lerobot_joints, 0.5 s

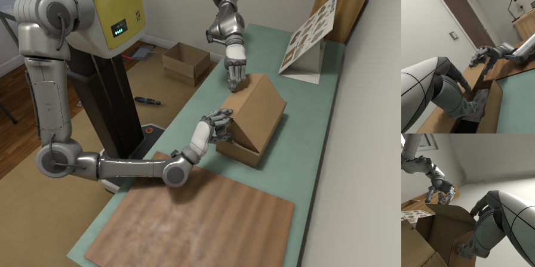R joints 12 37 -36 91 -9 48 30, 571 -119 950, 55 81 -21, -16 35 92, 41, tips 12 12 134, 16 91 135, 7 47 79, -11 44 70. L joints 38 55 -62 132 27 -32 36, 521 35 970, 22 -40 -89, -45 77 -46, 14, tips 15 -29 134, 17 -72 135, 7 -47 81, -11 -43 71. Torso joints 752. Base. Camera 726 -633 1525, -29 58 -76, 90 44 0
{"right_j1.pos": 11.8, "right_j2.pos": 36.9, "right_j3.pos": -35.7, "right_j4.pos": 90.7, "right_j5.pos": -9.3, "right_j6.pos": 48.5, "right_j7.pos": 30.1, "right_grip.pos": 39, "right_thumb_x.pos": 12.3, "right_thumb_y.pos": 12.0, "right_thumb_z.pos": 133.9, "right_index_x.pos": 15.8, "right_index_y.pos": 90.6, "right_index_z.pos": 135.3, "right_middle_x.pos": 6.8, "right_middle_y.pos": 47.0, "right_middle_z.pos": 79.0, "right_ring_x.pos": -10.8, "right_ring_y.pos": 43.8, "right_ring_z.pos": 69.6, "left_j1.pos": 38.2, "left_j2.pos": 55.4, "left_j3.pos": -61.9, "left_j4.pos": 132.0, "left_j5.pos": 26.6, "left_j6.pos": -32.2, "left_j7.pos": 35.9, "left_grip.pos": 13, "left_thumb_x.pos": 15.0, "left_thumb_y.pos": -29.3, "left_thumb_z.pos": 134.4, "left_index_x.pos": 16.6, "left_index_y.pos": -72.0, "left_index_z.pos": 135.2, "left_middle_x.pos": 7.0, "left_middle_y.pos": -46.8, "left_middle_z.pos": 80.7, "left_ring_x.pos": -10.8, "left_ring_y.pos": -43.3, "left_ring_z.pos": 71.3, "t1.pos": 752.1, "forward.pos": 0.0, "left.pos": 0.0, "turn_left.pos": 0.0}

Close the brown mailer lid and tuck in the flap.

{"right_j1.pos": 11.9, "right_j2.pos": 36.8, "right_j3.pos": -35.7, "right_j4.pos": 90.5, "right_j5.pos": -9.3, "right_j6.pos": 48.5, "right_j7.pos": 30.1, "right_grip.pos": 37, "right_thumb_x.pos": 12.1, "right_thumb_y.pos": 12.5, "right_thumb_z.pos": 133.9, "right_index_x.pos": 16.8, "right_index_y.pos": 87.1, "right_index_z.pos": 135.4, "right_middle_x.pos": 6.8, "right_middle_y.pos": 47.0, "right_middle_z.pos": 78.2, "right_ring_x.pos": -10.8, "right_ring_y.pos": 43.8, "right_ring_z.pos": 69.7, "left_j1.pos": 36.2, "left_j2.pos": 54.3, "left_j3.pos": -61.5, "left_j4.pos": 129.2, "left_j5.pos": 23.8, "left_j6.pos": -28.0, "left_j7.pos": 33.0, "left_grip.pos": 13, "left_thumb_x.pos": 14.9, "left_thumb_y.pos": -28.8, "left_thumb_z.pos": 134.6, "left_index_x.pos": 16.0, "left_index_y.pos": -72.0, "left_index_z.pos": 136.0, "left_middle_x.pos": 7.0, "left_middle_y.pos": -47.2, "left_middle_z.pos": 80.3, "left_ring_x.pos": -11.1, "left_ring_y.pos": -43.3, "left_ring_z.pos": 71.6, "t1.pos": 752.1, "forward.pos": 0.0, "left.pos": 0.0, "turn_left.pos": 0.0}
